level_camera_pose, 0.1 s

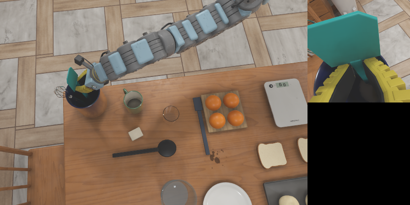R -281 823 328, -71 70 -2, 5 8 100, 15. Base. Camera 1003, 1 95 30, 100 -1 0
R430706332429570498505508600015 B500500500

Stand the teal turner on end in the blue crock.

R430709332429570497504508600011
